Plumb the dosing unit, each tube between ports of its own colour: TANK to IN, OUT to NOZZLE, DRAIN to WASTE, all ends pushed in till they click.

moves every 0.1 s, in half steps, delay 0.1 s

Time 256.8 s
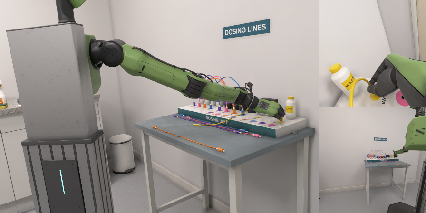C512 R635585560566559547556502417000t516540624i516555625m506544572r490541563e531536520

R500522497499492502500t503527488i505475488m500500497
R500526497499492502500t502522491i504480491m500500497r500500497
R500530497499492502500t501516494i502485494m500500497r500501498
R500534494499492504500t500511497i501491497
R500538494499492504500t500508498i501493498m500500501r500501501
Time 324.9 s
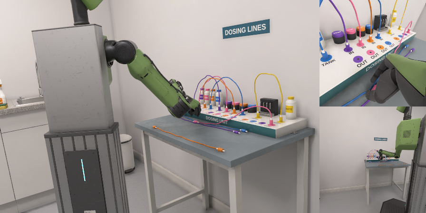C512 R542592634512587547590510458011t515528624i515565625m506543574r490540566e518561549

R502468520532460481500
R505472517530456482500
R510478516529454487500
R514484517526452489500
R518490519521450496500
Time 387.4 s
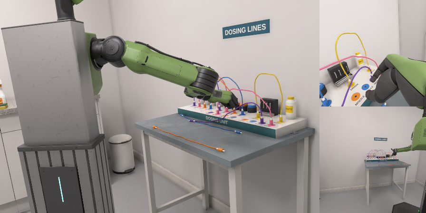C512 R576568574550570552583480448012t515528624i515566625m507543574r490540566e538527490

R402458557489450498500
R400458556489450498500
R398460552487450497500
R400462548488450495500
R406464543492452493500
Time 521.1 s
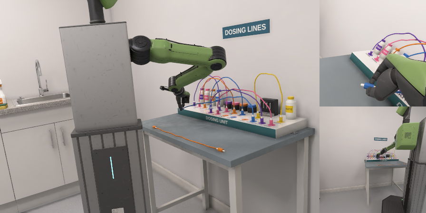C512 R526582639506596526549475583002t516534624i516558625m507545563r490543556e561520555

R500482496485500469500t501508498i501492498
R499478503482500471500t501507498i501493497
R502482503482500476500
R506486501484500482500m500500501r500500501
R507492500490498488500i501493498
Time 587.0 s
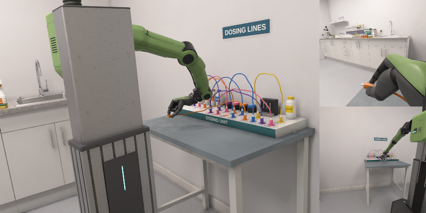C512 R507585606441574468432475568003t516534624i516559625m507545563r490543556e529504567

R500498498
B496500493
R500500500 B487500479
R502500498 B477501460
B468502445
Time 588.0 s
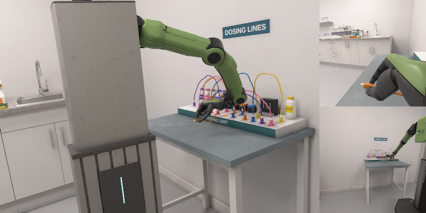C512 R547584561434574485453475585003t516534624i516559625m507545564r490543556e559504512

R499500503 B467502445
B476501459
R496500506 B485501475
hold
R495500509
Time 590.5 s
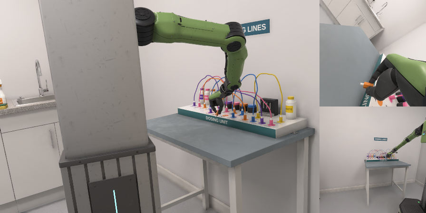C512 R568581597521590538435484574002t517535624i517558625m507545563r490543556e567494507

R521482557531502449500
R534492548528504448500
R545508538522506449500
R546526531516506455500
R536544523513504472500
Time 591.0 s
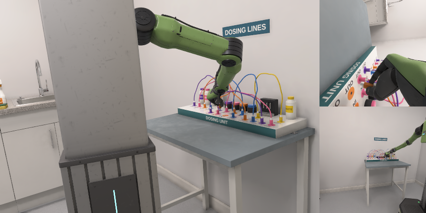C512 R577578610557562554433497574002t517535624i517558625m507545563r490543556e562513504

R521550516512502488500
R509536509
R503514505504500498500t502510497i500489496r500500499
R501500502t502506499i499493498
hold
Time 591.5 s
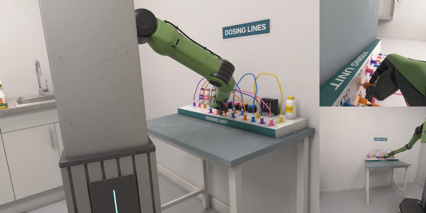C512 R581585614563553557434498575002t517534624i516558625m507545563r490543556e555525506

Rr500500501
Rm499500501
hold
hold
hold
R502502499504496505500
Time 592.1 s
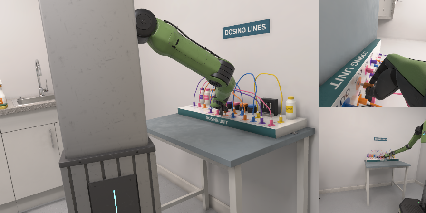C512 R581585613563553557434498575003t517534625i516558625m506545563r490543557e555525506

R503504496509490509500
hold
hold
R498502501
R498506501500502500500
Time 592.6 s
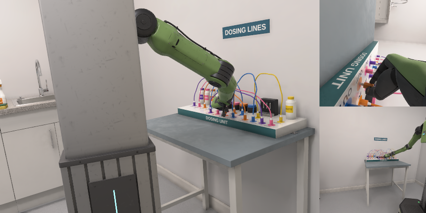C512 R582586613558553562431492572003t517534625i516558625m506545563r490543557e554525506

R500508500
R502508499500502500500
R500506500
Rt501508497i501492497
Rt502509497i502490497
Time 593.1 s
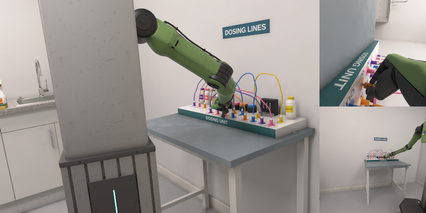C512 R581587613559553561432492572003t517534625i516558625m506545563r490543557e553527506

Rt502511497i502489496r500500499
Rt503513496i502487495m500500499
Rt503514495i502485494
Rt503518493i503482492
R502506499500502500500t504526489i505474488
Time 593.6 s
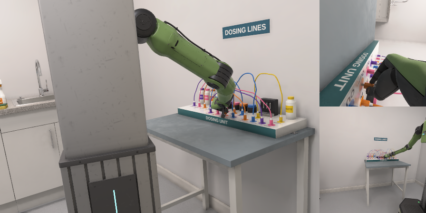C512 R581587613559553561432492573002t516534624i516558625m506545563r490543556e553527506

R502510499t504527488i505474487
R501512497t504528488i505473487
R503514496498502501500
R505514496
R505514497498502501500
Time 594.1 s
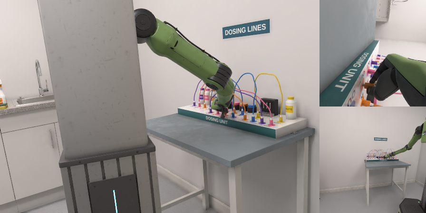C512 R581588613560552561432492573001t515536624i516558625m506545563r490543556e552528507

Rt506526489i505472486
hold
hold
R501504497t504514495i503485494
R500500500t500501500i501500500
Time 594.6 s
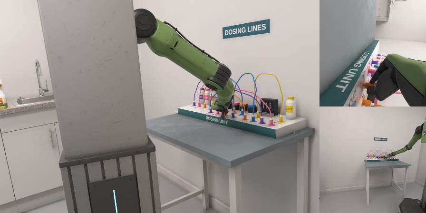C512 R581588613560552561433492573001t515536624i516558625m506545562r490543556e552528507

R500500500t499499500i500502500
R502498499t499499500
R502492499497500499500
R500484500496500497500
R501478502496500497500
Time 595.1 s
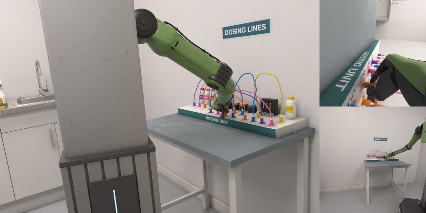C512 R582587613560553560433493574004t515534624i516561625m506545562r490543556e554526506

R501480502496500497500
R500488500i500498500
R498496501499500498500i500499500
R500498500
hold
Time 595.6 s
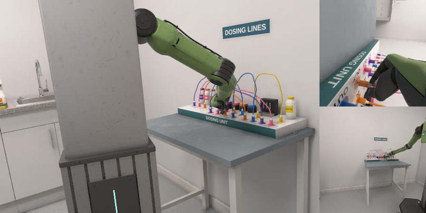C512 R582584614561553559433496574004t515534624i516560626m506545562r490543556e556523506

R500500500t500503500i500496500m500499512r500497510
R499500503500502500500i500495500
R500500504500506500500i500499500m500499510r500498509
R502500504t500503501
R501500502t500503501
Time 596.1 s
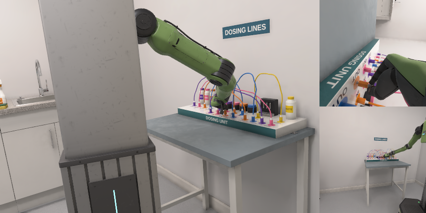C512 R582584614563553557435496575000t515537624i516558626m506544574r490540566e555524506

Rt500504500
Rt500506500
R499500498500498500500i500498500
R500502496t502514495i502486495m500500498r500500499
R504508494t504526487i505473488m500500497r500500497
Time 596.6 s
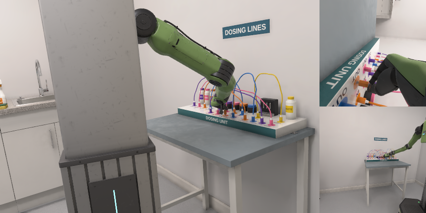C512 R582584614562553557434496575000t514541625i516560626m506543574r490540566e555524506

R505514493t505534481i507466482m500500497
R507520492t504529486i506471486m500500497r500500497
R509524491t504523490i504476490m500500497r500500497
R511528490t504517493i503481493m500500497
R512532488496504502500t504511496i502486495m500500497r500501498
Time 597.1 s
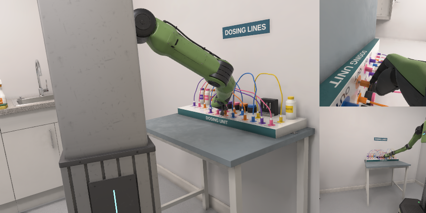C512 R582585614562552559433495574000t512544624i516559626m506544570r490540562e554526507

R512532488496504500500t504505498i501491497
Rt504506498i502489497m500500501r500501500
R512530488
Rt504507498i502485496m500500501
Rt505508497i503484495
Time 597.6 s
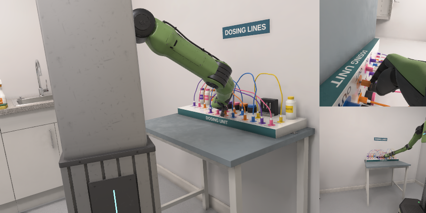C512 R583586614562551559434495575000t512546623i515561626m506544569r490541561e553526507

Rt505509497i503482494
R511530486t504510496
R511534481494500501500t505511496i504481493m500500499
R510538475494498501500t505512495i504480492
R512538474t505512495i504478492r500500499
Rt505512495i504476492m500500499
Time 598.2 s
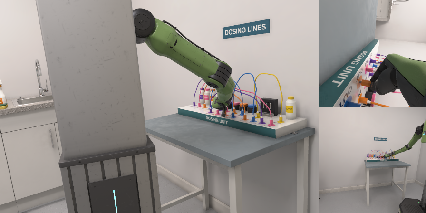C512 R582586613560551561432494573000t512549622i515563626m506544568r490541561e553526506

Rt505513495i504474491
Rt505513494i505473490m500500499
Rt505510495i505475491m500500499r500501499
Rt504504498i503481494
Rt503498501i502486496m500500501r500500501
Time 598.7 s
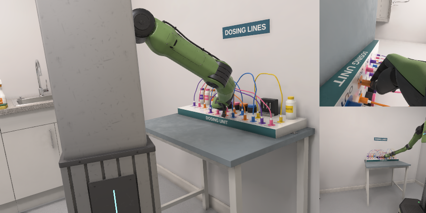C512 R582586613560551561432494573000t513551621i515563627m507544567r490542559e553526506

R515538477493502499500r500499502
R517540472493498499500
R517540472m500500502r500499502
hold
hold
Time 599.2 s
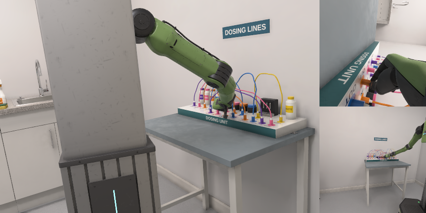C512 R583587611559551563430494571000t514549622i515565627m507544569r490541562e554526506

hold
R504514503491510500500
R494498519491514500500t501493502i502491498m500500501r500500501
R493494517t500479503i500505499m500499503r500500503
R496496506496504500500t500471501i500518499m500499504r500500504
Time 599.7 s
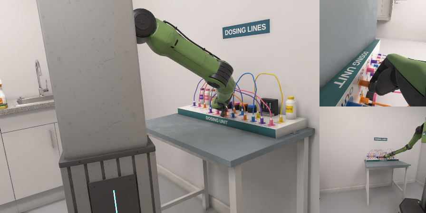C512 R582586613562553558434496575000t516541624i516559625m507544571r490540563e554526506

R492496493496500500500t499471500i499522500
R481494485494498501500t500482499i499514500
R477490476490498503500i500505500
R473486473488498503500t500499500
R464476467481500502500
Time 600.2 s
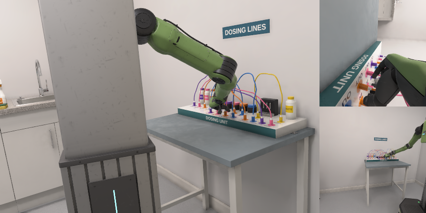C512 R578584609561558554433500574032t515514624i515579625m507543574r490540566e559519503

R446470462478498500500
R410482462480488492500
R380498459485478483500
R368504453489472478500
R372500447491470478500
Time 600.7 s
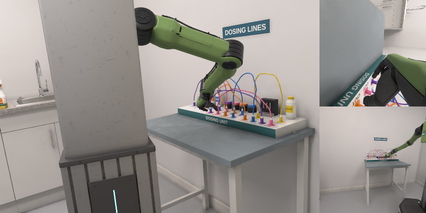C512 R554581599560560553426518565032t515515624i515579625m507543574r490540566e564509500

R379496443492470479500
R389492441493472481500
R411490450495476485500
R437492462497482490500
R468496480
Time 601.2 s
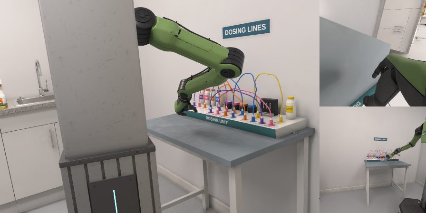C512 R528579587556553563417533546032t515515624i515579625m507543574r490540566e561516492

R489498492499496498500
hold
hold
hold
hold
R501502502
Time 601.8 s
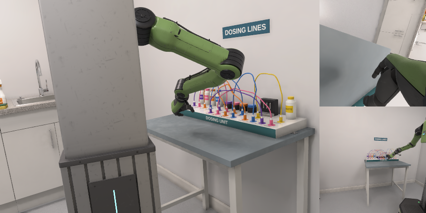C512 R527579586555553564417534544032t515515624i515579625m507543574r490540566e561516491

hold
hold
hold
hold
hold
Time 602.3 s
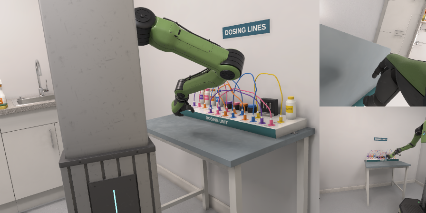C512 R527579586555553564417533544032t515515624i515579625m507543574r490540566e561517491

hold
hold
hold
hold
hold
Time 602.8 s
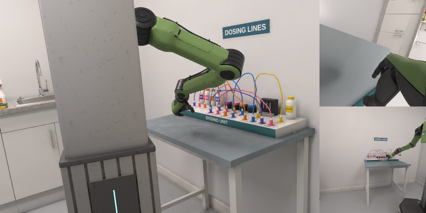C512 R527579586555553564417533544032t515515624i515579625m507543574r490540566e561517491

done
